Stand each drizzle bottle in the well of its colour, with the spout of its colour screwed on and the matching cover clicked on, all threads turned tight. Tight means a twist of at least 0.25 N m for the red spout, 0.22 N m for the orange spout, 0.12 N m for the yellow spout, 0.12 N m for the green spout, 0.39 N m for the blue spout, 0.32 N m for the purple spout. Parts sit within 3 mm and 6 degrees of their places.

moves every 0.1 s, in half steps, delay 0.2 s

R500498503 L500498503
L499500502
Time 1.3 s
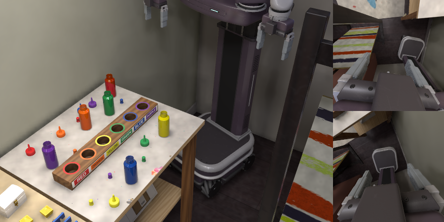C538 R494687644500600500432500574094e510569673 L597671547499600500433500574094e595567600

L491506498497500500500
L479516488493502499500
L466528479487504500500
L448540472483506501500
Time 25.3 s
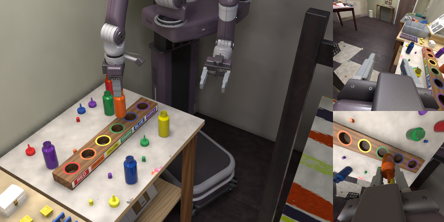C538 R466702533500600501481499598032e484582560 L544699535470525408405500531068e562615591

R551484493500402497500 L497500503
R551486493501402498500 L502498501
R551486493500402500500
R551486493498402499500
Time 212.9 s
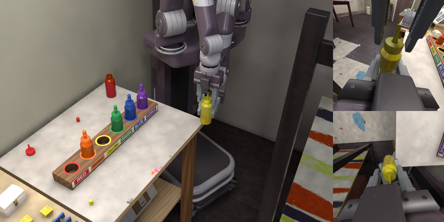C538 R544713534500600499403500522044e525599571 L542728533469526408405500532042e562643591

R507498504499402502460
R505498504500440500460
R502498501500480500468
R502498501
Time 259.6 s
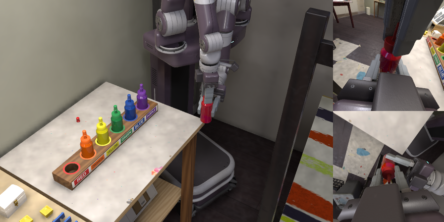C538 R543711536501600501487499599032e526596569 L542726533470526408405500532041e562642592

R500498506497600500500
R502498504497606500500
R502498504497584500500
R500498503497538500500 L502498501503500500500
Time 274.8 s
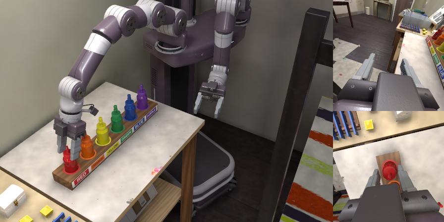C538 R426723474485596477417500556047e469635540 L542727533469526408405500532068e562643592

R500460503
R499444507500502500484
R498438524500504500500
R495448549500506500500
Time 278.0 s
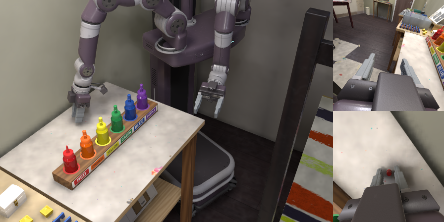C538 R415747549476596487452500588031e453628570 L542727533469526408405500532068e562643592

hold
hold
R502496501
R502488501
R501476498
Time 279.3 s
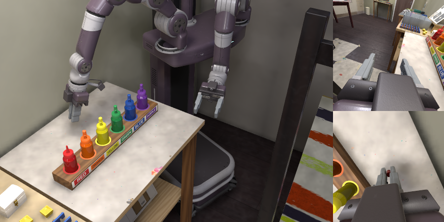C538 R419730525478596483436499577012e464618561 L542727533469526408405500532068e562643592

R514450397498482499500
R513452398497482500500
R514450397499482502500
R515452399500484500500
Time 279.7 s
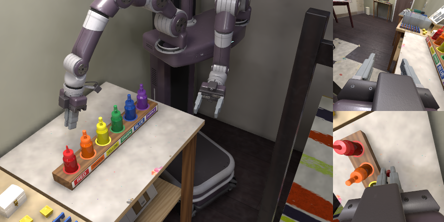C538 R422720505482596481427500568012e467619555 L542727533469526408405500532068e562643592

R513458404498486499500
R512468415497488500500
R507488446 L500498503498500499500
R504504474499496502500
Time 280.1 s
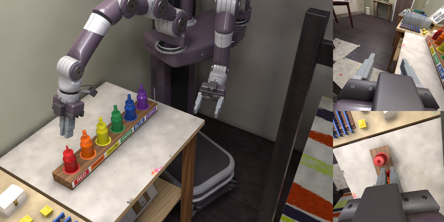C538 R426709480485596478418500557012e470626544 L542727533469526408405500532068e562643592

R501506493
hold
hold
hold
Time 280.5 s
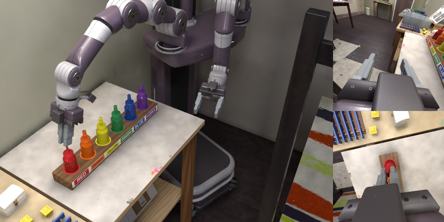C538 R426710474485596477417500555012e470629542 L542727533469525408405501532068e562643592

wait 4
R499496504
hold
R502498504
hold
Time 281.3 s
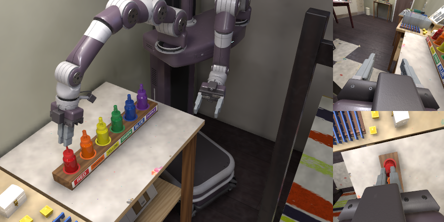C538 R426710474485596477417500555012e470629542 L542727533469525408405501532068e562643592

R500500503
R500504503498500499500
R502510504
R502514504
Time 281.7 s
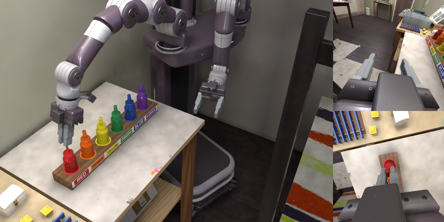C538 R426710474485596477417500555012e470629542 L542727533469525408405501532068e562643592

R502512504
hold
hold
hold
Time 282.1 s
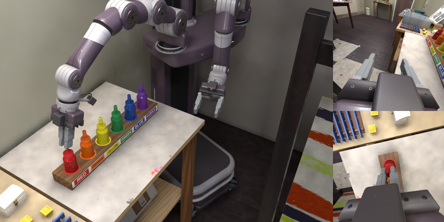C538 R426713474485596477417500555012e470631542 L542727533469525408405501532068e562643592

hold
R500506503
R500514503
R500514503
R502508501
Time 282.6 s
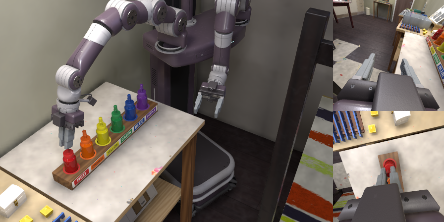C538 R426714475485596477417500555012e470632541 L542727533469525408405501532068e562643592

R500512503
R500516503
R502520501
R500520503
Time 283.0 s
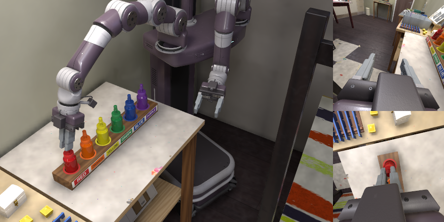C538 R426715474485596476417501555012e469632541 L542726533469525408405501532068e562643592

R500522503
hold
hold
R500510503
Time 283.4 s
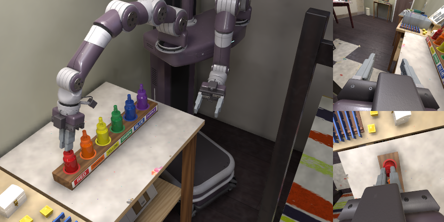C538 R426715474485596476417501555012e469633541 L542726533469525408405501532068e562643592

R500500503503500500516
R500498503
R503496503
hold
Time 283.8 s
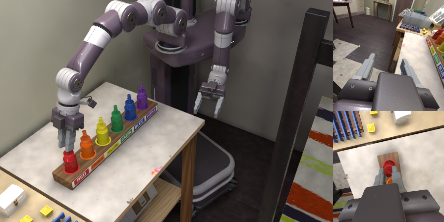C538 R426716474485596477417500555028e469633541 L542727533469525408405501532068e562643592

hold
hold
hold
R499488502
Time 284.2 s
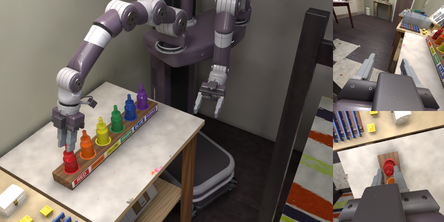C538 R426715474485596477417500555028e470632541 L542726533469525408405501532068e562643592

R500472503
R504452508
R507442514
R515438523
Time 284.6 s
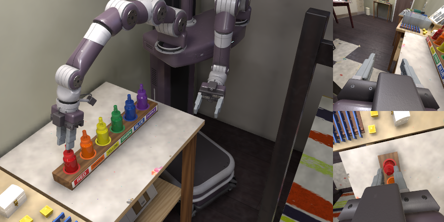C538 R426711474485596477417500555028e470631542 L542727533469525408405501532068e562643592

R521442534
R527456539
R526472538
R516486524
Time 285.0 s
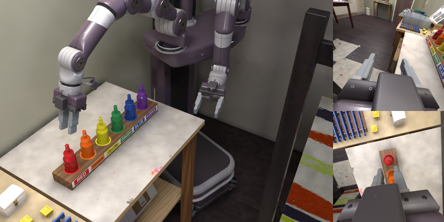C538 R431698481485596476417500555028e475617549 L542727533469525408405501532068e562643592

R505496510
hold
R500498503
hold
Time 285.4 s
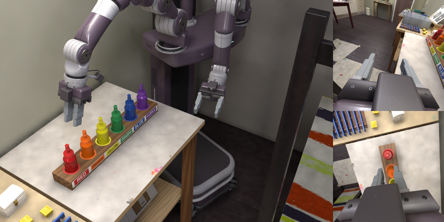C538 R432697484485596477417500555028e476614551 L542727533469525408405501532068e562643592

hold
hold
hold
hold
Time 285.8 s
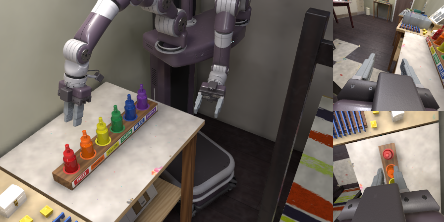C538 R432697484485596477417500555028e476614551 L542726533469525408405501532068e562643592

hold
hold
hold
hold
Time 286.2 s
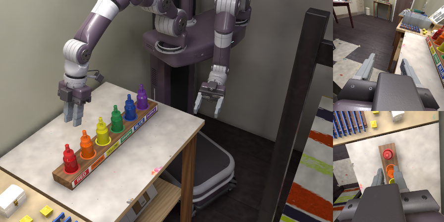C538 R432697484485596477417500555028e476614551 L542727533469525408405501532068e562643592

hold
hold
hold
hold
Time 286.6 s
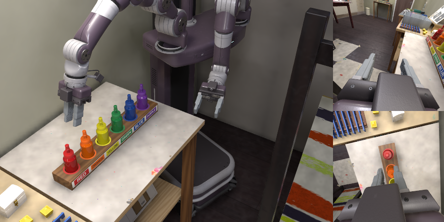C538 R432697484485596477417500555028e476614551 L542727533469525408405501532068e562643592

done
